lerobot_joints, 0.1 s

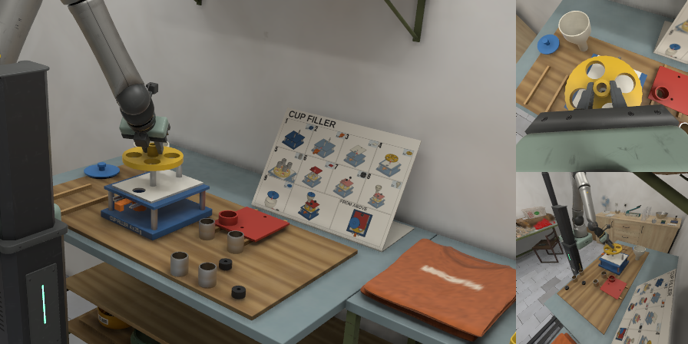R joints 102 19 -12 136 -85 -36 -140, -22 -444 1012, 33 -57 -75, -86 -50 0, 28. Torso joints 594. Base. Camera -1266 688 1590, 58 -73 -35, -77 -64 5
{"j1.pos": 102.3, "j2.pos": 19.4, "j3.pos": -11.9, "j4.pos": 136.2, "j5.pos": -84.7, "j6.pos": -35.6, "j7.pos": -140.0, "grip.pos": 26, "t1.pos": 594.4, "forward.pos": 0.0, "left.pos": 0.0, "turn_left.pos": 0.0}

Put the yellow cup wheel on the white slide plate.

{"j1.pos": 102.3, "j2.pos": 21.2, "j3.pos": -12.0, "j4.pos": 136.2, "j5.pos": -82.0, "j6.pos": -36.1, "j7.pos": -143.1, "grip.pos": 17, "t1.pos": 594.5, "forward.pos": -0.2, "left.pos": 0.0, "turn_left.pos": 0.0}
